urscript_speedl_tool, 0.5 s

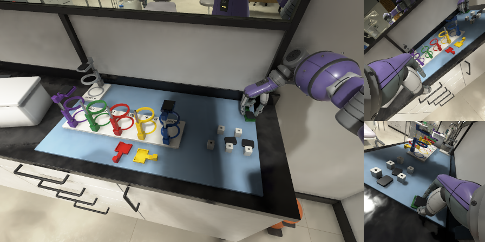R 262 466 451, -2 98 -21, -99 1 14, 17, tips 16 24 125, 15 69 126, 7 43 74, -10 40 66. L -436 293 148, 0 100 -1, -34 0 -94, 17, tips 15 -25 124, 15 -70 125, 6 -44 74, -10 -40 66. Base. Head -14 49. Camera 496, 0 75 66, 100 0 0

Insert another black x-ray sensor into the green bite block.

speedl(in_tool([0.007, -0.001, -0.028, 0.00, -0.42, 0.00]), a=5) # right
rq_move(220) # right
set_thumb([0.000, 0.010, -0.001]) # right
set_index([0.001, -0.011, -0.002]) # right
set_middle([0.000, 0.000, 0.000]) # right
set_ring([0.000, 0.000, 0.000]) # right
speedl(in_tool([0.000, 0.000, 0.000, 0.00, 0.00, 0.00]), a=5) # left
rq_move(210) # left
set_thumb([0.000, 0.000, 0.000]) # left
set_index([0.000, 0.000, 0.000]) # left
set_middle([0.000, 0.000, 0.000]) # left
set_ring([0.000, 0.000, 0.000]) # left
set_base([-0.001, 0.000, -0.002])
set_head([0.00, 0.00])
